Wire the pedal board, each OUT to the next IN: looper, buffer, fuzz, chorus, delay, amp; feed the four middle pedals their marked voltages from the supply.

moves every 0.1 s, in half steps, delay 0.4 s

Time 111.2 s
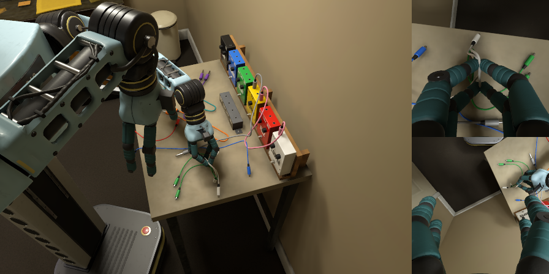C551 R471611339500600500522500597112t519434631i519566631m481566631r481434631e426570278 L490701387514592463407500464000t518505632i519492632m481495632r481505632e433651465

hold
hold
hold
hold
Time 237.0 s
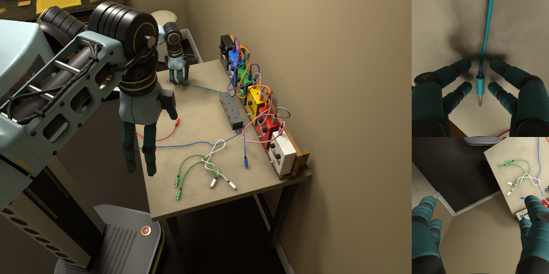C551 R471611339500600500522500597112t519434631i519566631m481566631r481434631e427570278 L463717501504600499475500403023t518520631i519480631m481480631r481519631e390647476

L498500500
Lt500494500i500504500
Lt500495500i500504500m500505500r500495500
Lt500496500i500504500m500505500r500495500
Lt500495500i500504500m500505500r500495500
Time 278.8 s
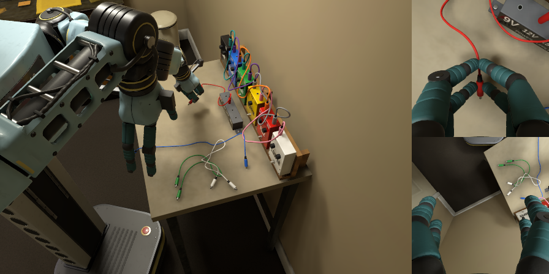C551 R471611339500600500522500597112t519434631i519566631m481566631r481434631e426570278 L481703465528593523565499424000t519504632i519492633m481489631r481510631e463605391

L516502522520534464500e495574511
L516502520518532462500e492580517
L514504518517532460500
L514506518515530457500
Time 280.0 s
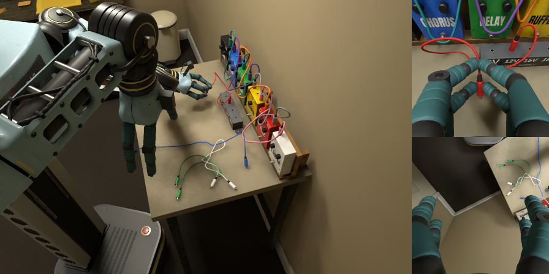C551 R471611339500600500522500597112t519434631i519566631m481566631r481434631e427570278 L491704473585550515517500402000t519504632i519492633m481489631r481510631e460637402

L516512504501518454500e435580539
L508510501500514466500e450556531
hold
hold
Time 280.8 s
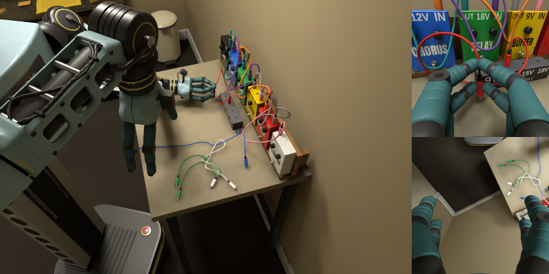C551 R470611339500600500522500597112t519434631i519566631m481566631r481434631e427570278 L496707475599510499500500400000t519504632i519492633m481489631r481510631e447657413

L525504495t500494497m500505498r500495498e491508493
L531502495t500494498i500508497r500496499e493506493
L527500497t500495498i500507497m500504499
L521498496r500497499
L516500498m500503499
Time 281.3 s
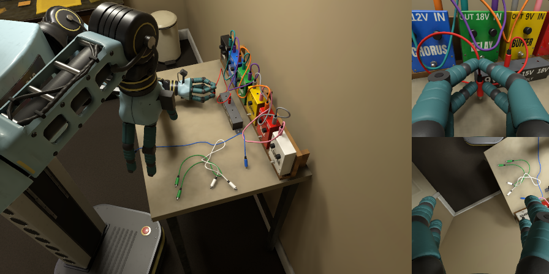C551 R471611339500600500522500597112t519434631i519566631m481566631r481434631e427570278 L497707475599510500500500400000t519504632i519492632m481489631r481510631e446658413

hold
Li500506498
hold
Lr500496499
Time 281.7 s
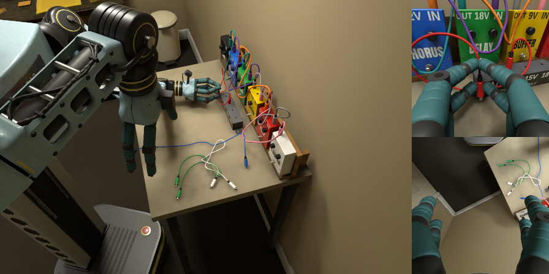C551 R470611339500600500522500597112t519434631i519566631m481566631r481434631e427570278 L501707474599510499500500400000t519504632i519491633m481489631r481511631e446658412

hold
hold
L494498501t500492496i500512495m500508497r500491497
L482492502500500498500t500487494i500519491m500516493r500484493
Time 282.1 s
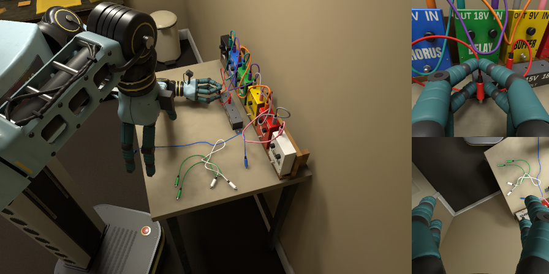C551 R470611338500600500522500597112t519434631i519566631m481566631r481434631e427570278 L502708474599511499499500400000t519504632i519491633m481488631r481512631e446658412

L469472505500506496500t500483490i500526485m500523488r500477488
L461446510501510492500t500483490i500527485m500524488r500477488
L469416527502512486500r500477488e493508509
L483394544502506482500e502502518
L507384561502494480500
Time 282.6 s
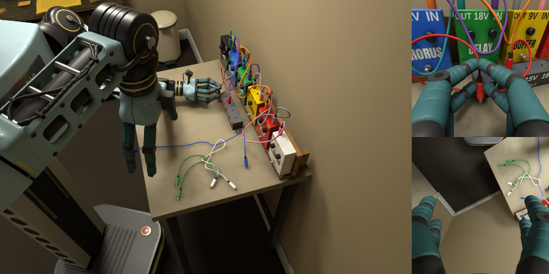C551 R471611339500600500522500597112t519434631i519566631m481566631r481434631e427570278 L500707474599510499499499400000t519502632i519492632m481489631r481510631e446658412

L528382572502480482500
L552392578502470482500
L567404582502464484500
L584426578504462484500
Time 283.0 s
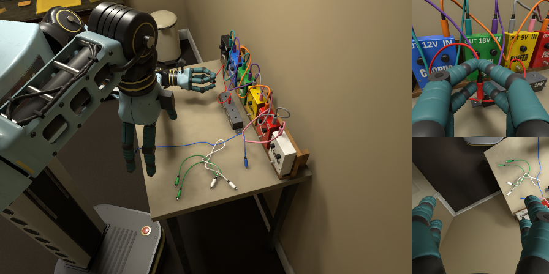C551 R470610339500600500522500597112t519434631i519566631m481566631r481434631e427570278 L497692480600503495495501400000t519502631i519492632m481489631r481510631e446658414

L593450571504464486500e546452519
L589474554503470490500e536460522
L576494539503478494500
L550502520502486496500
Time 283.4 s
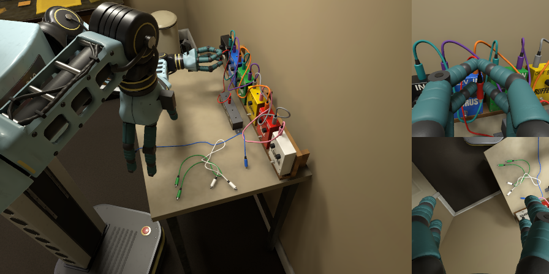C551 R471611339500600500522500597112t519434631i519566631m481566631r481434631e427570278 L507677493599494512512502401000t519502631i519492632m481489631r481510631e453652415

L525502509
L510500501500496500500
hold
hold
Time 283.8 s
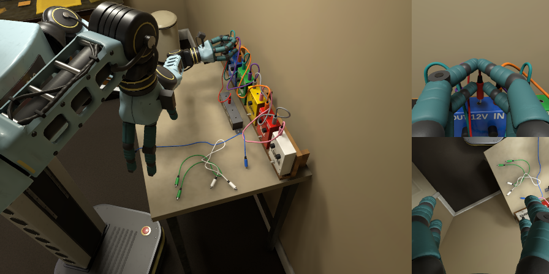C551 R471611339500600500522500597112t519434631i519566631m481566631r481434631e426570278 L519674501596489525525503403000t519502631i519492632m481489631r481510631e457647419

hold
hold
L498508500t500481489i500530482m500527485r500473485
L496516502t500476484i500537473m500534477r500466477
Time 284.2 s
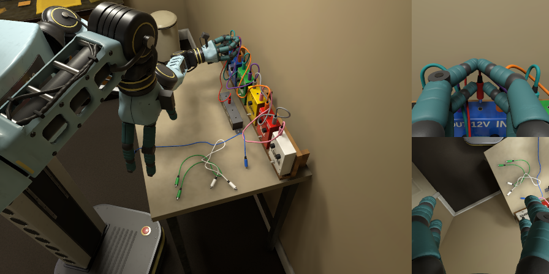C551 R470611339500600500522500597112t519434631i519566631m481566631r481434631e426570278 L521674501596489527527503404000t519502631i519492632m481489631r481510631e457646419

L496522502t500475483i500538472m500535476r500465476
L498524502
L498524500m500535476r500465476
L498524500
L498526500
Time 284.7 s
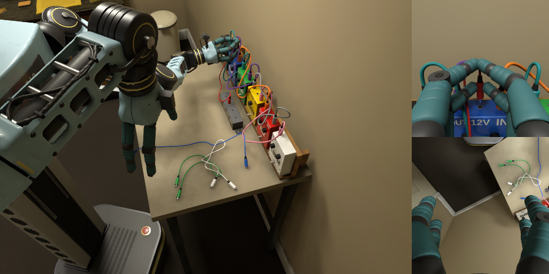C551 R470611339500600500522500597112t519434631i519566631m481566631r481434631e427570278 L520676501596489527527503404000t519501631i519492632m481490631r481510631e457647420

L500528500
L500526500
L500524502498500502500
L500522502
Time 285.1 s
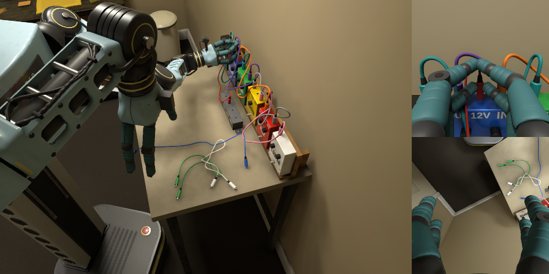C551 R470610338500600500522500597112t519434631i519566631m481566631r481434631e427570278 L520678501596488527527503404000t519501631i519492632m481490631r481510631e456649421

hold
hold
hold
hold
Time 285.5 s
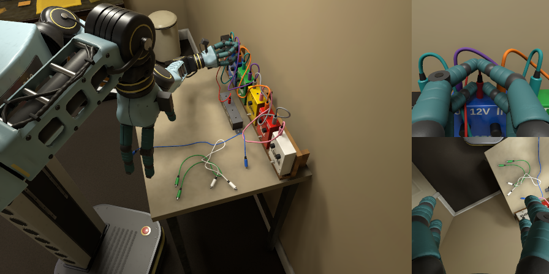C551 R470611338500600500522500597112t519434631i519566631m481566631r481434631e427570278 L520680501596488527527503404000t519501631i519492632m481490631r481510631e455649422

hold
hold
L500510502
L500504500
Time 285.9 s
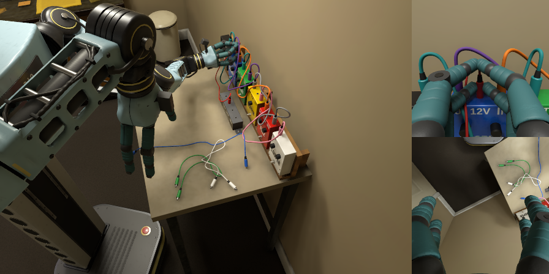C551 R470611338500600500522500597112t519434631i519566631m481566631r481434631e427570278 L520680501596488527527503404000t519501631i519492632m481489631r481510631e455649422

L500500500
L500498500
hold
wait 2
Lt500476484
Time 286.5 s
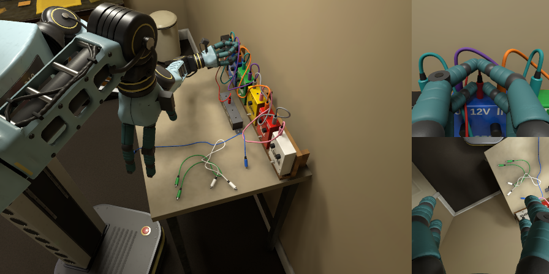C551 R470611338500600500522500597112t519434631i519566631m481566631r481434631e427570278 L520680501596489527527503404000t519501631i519492632m481489631r481510631e456649421

L500500502t500484489i500529481m500527484r500473484
Lt500501497i500510493m500510495r500491495
Lt500513500i500494498m500497500r500504500
Lt500512500i500492499m500495500r500506500
Lt500509501m500495500
Lt500506501i500495501m500495500r500504500
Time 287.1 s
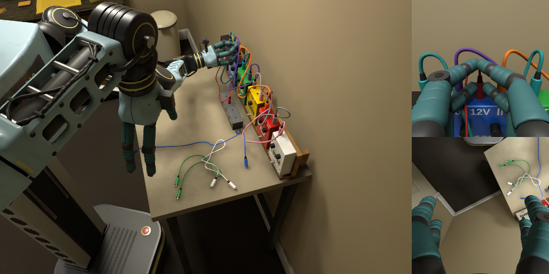C551 R470610339500600500522500597112t519434631i519566631m481566631r481434631e427570278 L520679501596489527527502404000t519503631i519493632m481489631r481510631e456649421

Lt500505501m500494501
Lt500505501r500504501
Lt500505501m500493501
Lm500493502
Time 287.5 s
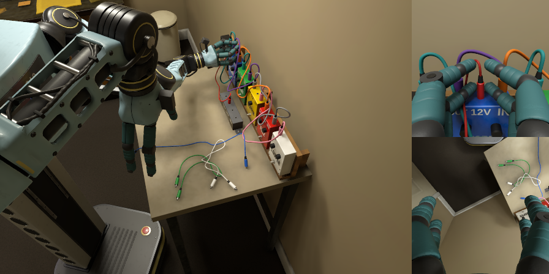C551 R470611339500600500522500597112t519434631i519566631m481566631r481434631e427570278 L520680502596489527527502404012t519513630i519485631m481487630r481514630e456649421

Lm500492502r500504502
hold
Lm500491503
Lt500503502r500504502
L496498500m500490503
L486498496r500505501
L471498493m500490503
L443496484500502500500e496504477
L418494479500504502500t500505500i500497500m500489502r500504500
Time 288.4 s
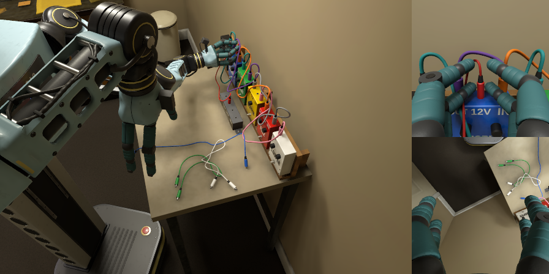C551 R470611339500600500522500597112t519434631i519566631m481566631r481434631e427570278 L520680502596489527527502404015t519516631i519485631m481486630r481515631e456649421

L393488482499512506500t500503499m500491501r500500499
L378484490497520508500t500500499m500500499
L374482510495528511500t500498499m500506498e464538534
L380482531494532513500r500499500
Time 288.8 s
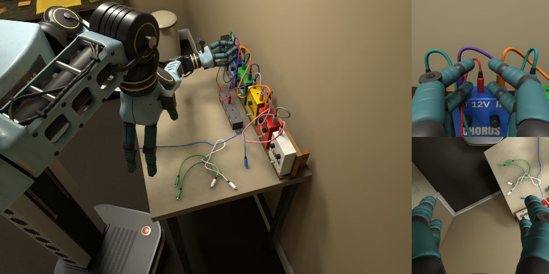C551 R471611339500600500522500597112t519434631i519566631m481566631r481434631e427570278 L513680500596489526526502404018t519519632i519484631m481478633r481519632e455650418

L398482547494530513500m500505499e451544581
L422486552497524512500e445542578
L449490539497516508500e458530556
hold
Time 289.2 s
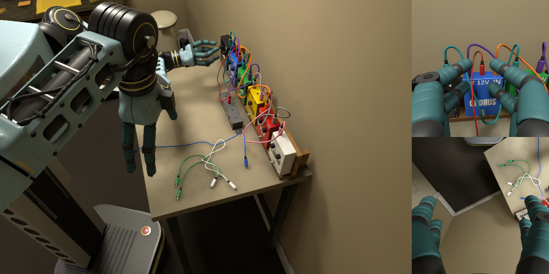C551 R470610339500600500522500597112t519434631i519566631m481566631r481434631e427570278 L495677500599495514514501401020t519519631i519482631m481479632r481519631e450655421

hold
hold
hold
hold
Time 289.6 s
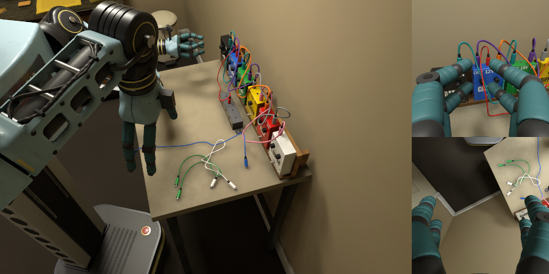C551 R470611339500600500522500597112t519434631i519566631m481566631r481434631e427570278 L485676507600501504504500400020t519519631i519482631m481482631r481518631e443661431

hold
L498500500e471520493
L498498500e441540487
Le415552486
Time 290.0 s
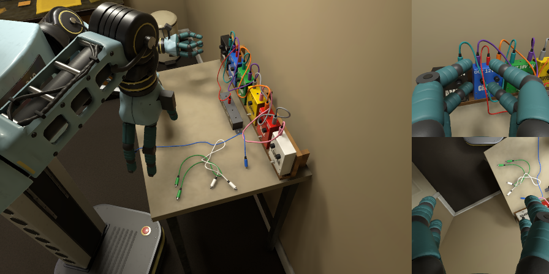C551 R471611339500600500522500597112t519434631i519566631m481566631r481434631e427570278 L485676507600501503503500400020t519519631i519482631m481482631r481518631e443661431

Le401552489
Le394546496
Le389538502
Le407526506
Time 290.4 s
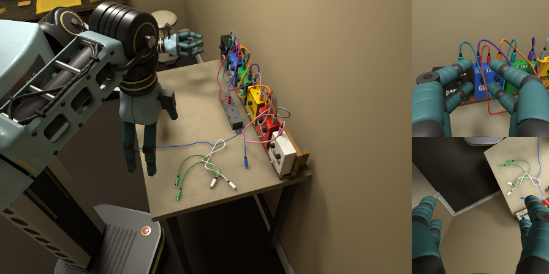C551 R471611339500600500522500597112t519434631i519566631m481566631r481434631e427570278 L485676507600502503503500400020t519518631i519482631m481482631r481518631e436665430

hold
hold
hold
hold
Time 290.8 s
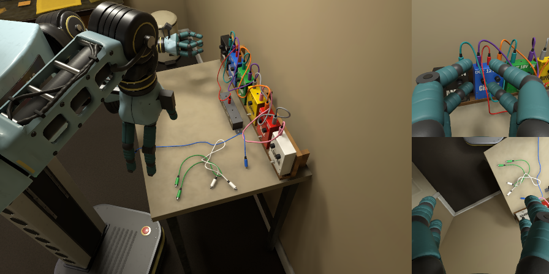C551 R470611339500600500522500597112t519434631i519566631m481566631r481434631e427570278 L485676507600502503503500400020t519518631i519482631m481482631r481518631e419672430

hold
hold
B500497500
B500485500
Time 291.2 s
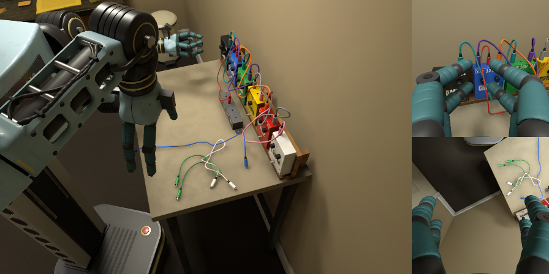C551 R471611339500600500522500597112t519434631i519566631m481566631r481434631e427570278 L485676507600501503503500400020t519518631i519482631m481482631r481518631e416673430

B501470500
B502456500
B502449500
B501448500
B501456500
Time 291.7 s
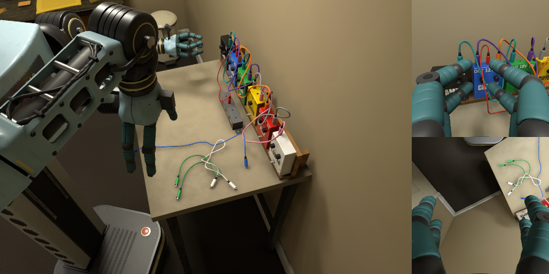C551 R470611337500600499522501597112t519434631i519566631m481566631r481434631e425570271 L484677504600501503503499400020t519518631i519482631m481482631r481518631e414673423

B501469500
B500486500
hold
hold
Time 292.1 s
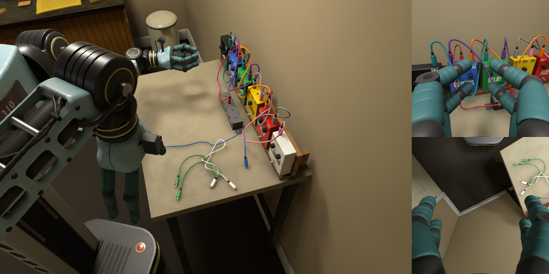C551 R465611311500600501522500597112t519434631i519566631m481566631r481434631e421570250 L480675480600501503503500400020t519518631i519482631m481482631r481518631e410673403

hold
hold
hold
hold
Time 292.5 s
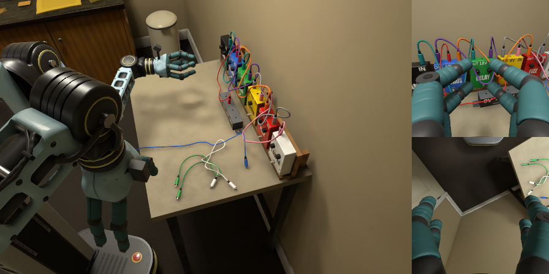C551 R464611308500600500522500597112t519434631i519566631m481566631r481434631e421570247 L479676476600501504504500400020t519518631i519482631m481482631r481518631e410673400

hold
hold
Le486502502
Le448506512
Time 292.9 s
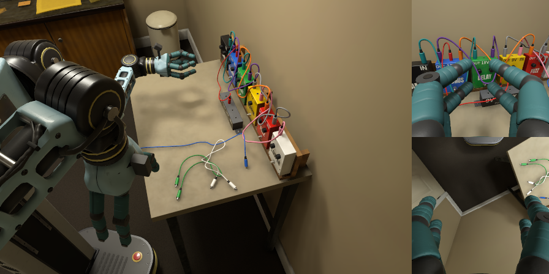C551 R464611308500600500522500597112t519434631i519566631m481566631r481434631e420570247 L479676476600501503503500400020t519518631i519482631m481482631r481518631e410673399

Le411506524
L496496498e387502536
Le380492547
Le381480555
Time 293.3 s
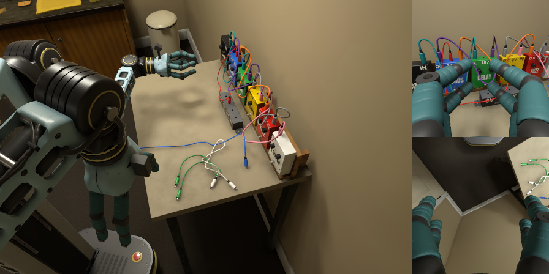C551 R464611308500600500522500597112t519434631i519566631m481566631r481434631e420570247 L479676477600501503503500400020t519518631i519482631m481482631r481518631e407673400

Le388468562
Le398460567
L496502496e410452570
L504506486500504496500e439460558
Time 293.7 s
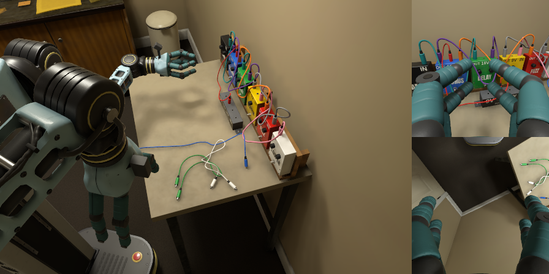C551 R464611308500600500522500597112t519434631i519566631m481566631r481434631e420570247 L479675477600501503503500400020t519518631i519482631m481482631r481518631e389673406

L514516463501516490500e484482532
L527528437502524484500e522506504
L539536408502528482500e538520482
L545540384500526484500
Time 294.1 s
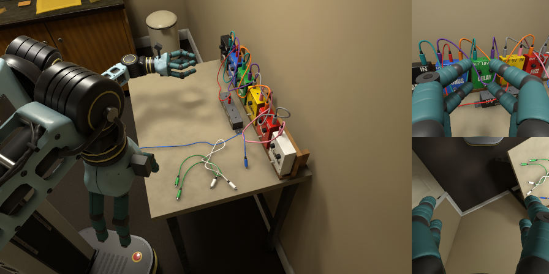C551 R464611308500600500522500597112t519434631i519566631m481566631r481434631e420570247 L479675476600501503503500400020t519518631i519482631m481482631r481518631e374666417

L545540372497520492500
L543540366492514499500
L540538362491508507500
L538536359489500513500
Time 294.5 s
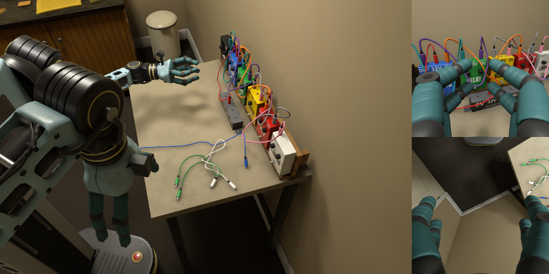C551 R464611308500600500522500597112t519434631i519566631m481566631r481434631e420570247 L483680466599493492492501400020t519518631i519482631m481482631r481518631e378668415

L536536359486494517500e477506435
L534536359484488520500
L534536359483484524500
L534534361481478526500
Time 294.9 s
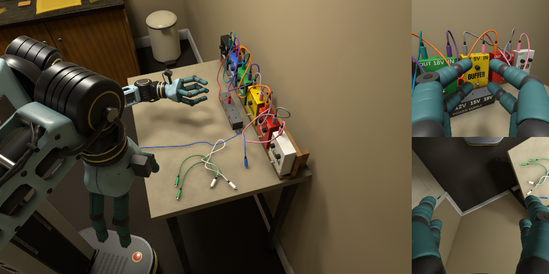C551 R464611308500600500522500597112t519434631i519566631m481566631r481434631e420570247 L491687445599492485485497401020t519518631i519482631m481482631r481518631e379671405

L531534367479472528500
L532528377477468526500
L529524387475464523500e509498559
L523524400475462521500e528504555
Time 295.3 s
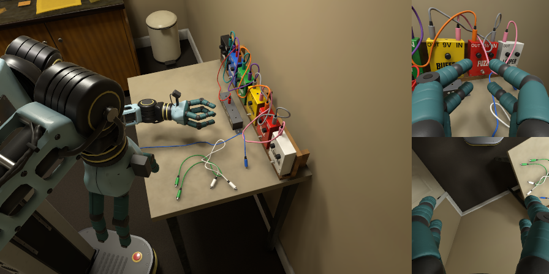C551 R464611308500600500522500597112t519434631i519566631m481566631r481434631e420570247 L497693423600503492492487401020t519518631i519482631m481482631r481518631e375671395

L518530413473462521500e541510511
L519532424473460521500e547516459
L521526434474460517500
L522520444476458515500
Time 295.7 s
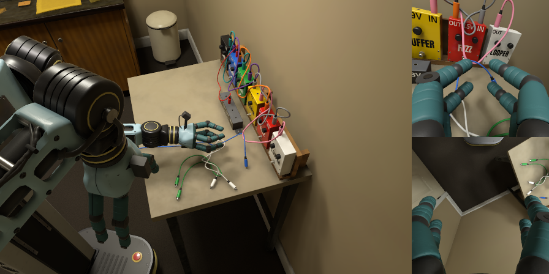C551 R464611308500600500522500597112t519434631i519566631m481566631r481434631e420570247 L503698404598516508512475404020t519518631i519482631m481482631r481518631e375671399

L523518454477458511500
L524514466477456507500e562502432
L524512481478454502500e568500451
L524508499480454498500e571500474
